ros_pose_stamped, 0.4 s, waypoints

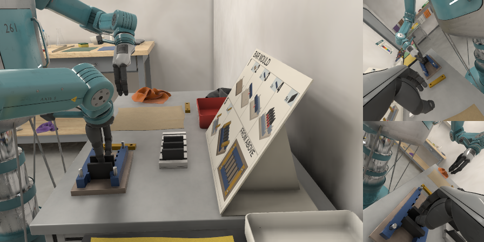R 333 -145 58, -2 1 -100, -5 100 1, 7, tips 14 35 125, 20 57 126, 4 57 126. L 345 135 151, 0 -1 -100, -10 100 -1, 36, tips 15 -21 124, 21 -72 125, 4 -73 125. Base. Camera 527 -821 383, 0 94 -34, 100 -1 -3
right_pose: {position: {x: 0.3332, y: -0.1451, z: 0.0582}, orientation: {x: 0.026, y: -1.000, z: -0.006, w: 0.011}}
right_gripper: {position: 0.0067}
right_thumb: {thumb_x: 0.0143, thumb_y: 0.0354, thumb_z: 0.1246}
right_index: {index_x: 0.0202, index_y: 0.0572, index_z: 0.1255}
right_middle: {middle_x: 0.0038, middle_y: 0.0570, middle_z: 0.1256}
left_pose: {position: {x: 0.3452, y: 0.1355, z: 0.1507}, orientation: {x: 0.048, y: -0.999, z: 0.003, w: 0.000}}
left_gripper: {position: 0.0360}
left_thumb: {thumb_x: 0.0152, thumb_y: -0.0213, thumb_z: 0.1243}
left_index: {index_x: 0.0211, index_y: -0.0722, index_z: 0.1249}
left_middle: {middle_x: 0.0040, middle_y: -0.0726, middle_z: 0.1254}
base: {forward: 0.0000, left: 0.0000, turn_left: 0.000}

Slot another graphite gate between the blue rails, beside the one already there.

right_pose: {position: {x: 0.3332, y: -0.1451, z: 0.0583}, orientation: {x: 0.026, y: -1.000, z: -0.006, w: 0.011}}
right_gripper: {position: 0.0120}
right_thumb: {thumb_x: 0.0143, thumb_y: 0.0332, thumb_z: 0.1235}
right_index: {index_x: 0.0202, index_y: 0.0602, index_z: 0.1255}
right_middle: {middle_x: 0.0038, middle_y: 0.0608, middle_z: 0.1254}
left_gripper: {position: 0.0361}
left_thumb: {thumb_x: 0.0153, thumb_y: -0.0213, thumb_z: 0.1242}
left_middle: {middle_x: 0.0041, middle_y: -0.0719, middle_z: 0.1257}
